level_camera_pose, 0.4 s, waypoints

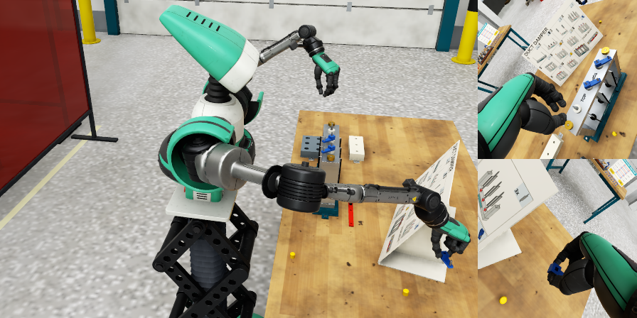R 539 846 1018, 0 100 0, 99 0 16, 5, tips 15 34 124, 15 63 125, 7 45 63, -10 42 56, -22 41 51. L 308 656 1682, -1 100 0, -72 0 70, 8, tips 15 -36 124, 24 -58 125, 6 -58 126, -10 -40 66, -22 -39 59. Base. Camera 1012, 0 49 87, 100 0 0
R635712505500600500599500516005t500500500i500500500m500500500r500500500l500500500 L577664671499600500428500570008t500500500i500500500m500500500r500500500l500500500 B500500500

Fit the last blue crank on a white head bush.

R630684514499600499597500475000t501508498i501492498l500500501 Lt500499500m500499500
